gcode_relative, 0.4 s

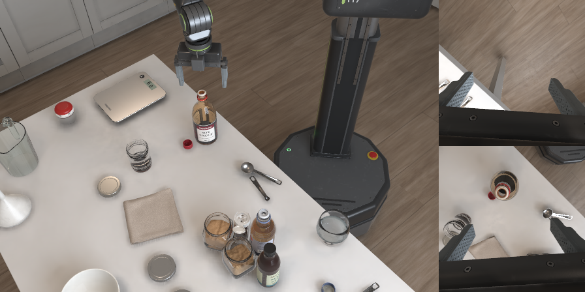R 336 -463 285, 0 1 -100, -1 100 1, 110. L 640 234 196, 0 0 -100, 0 100 0, 110. Camera 1276 -253 1168, -62 -12 -77, -13 99 -5

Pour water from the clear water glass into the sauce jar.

T1 G91 G1 X34.2 Y48.9 Z-21.9 A2.2 B-7.9 C7.1 S110.0
T2 G91 G1 X0.2 Y0.1 Z-0.5
